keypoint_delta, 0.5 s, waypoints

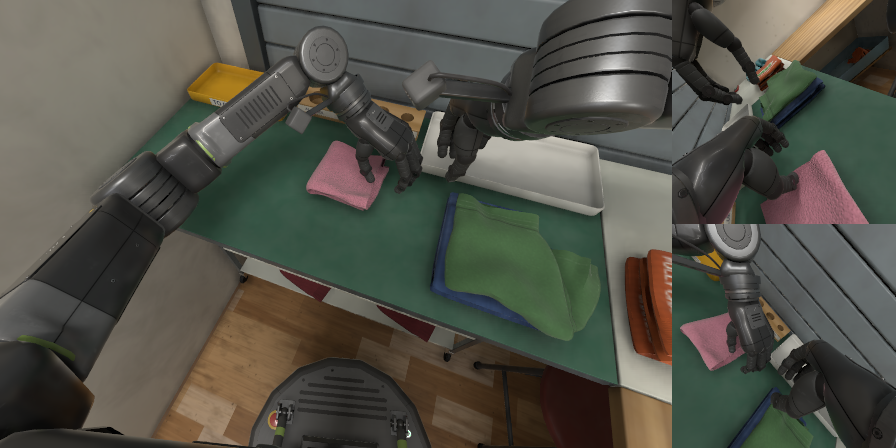R 155 305 286, 0 100 0, 6 0 100, 28, tips 14 26 125, 21 68 125, 4 68 125, -12 69 122, -28 71 109. L 82 409 337, 12 99 -7, -88 14 45, 40, tips 15 -20 124, 21 -75 125, 4 -75 125, -13 -75 121, -27 -77 109. Base. Head 5 50. Camera 1258, -1 86 52, 100 1 0

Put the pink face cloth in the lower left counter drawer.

R500500498500501508499499499t501500500i500500500m500500500l500500500 L471475519494500504502500500t500501500i500500500m500500500r500500500l500500500 B499500500 E500500
